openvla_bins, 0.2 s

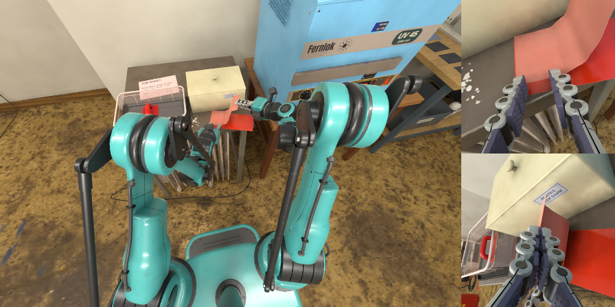R 38 -221 871, -65 -33 68, 51 47 72, 0. L -77 -131 941, 9 -42 90, 99 9 -6, 28. Camera 765, 0 -51 -86

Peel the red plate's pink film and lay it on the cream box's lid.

139 118 115 128 134 124 0 128 128 128 128 128 128 62
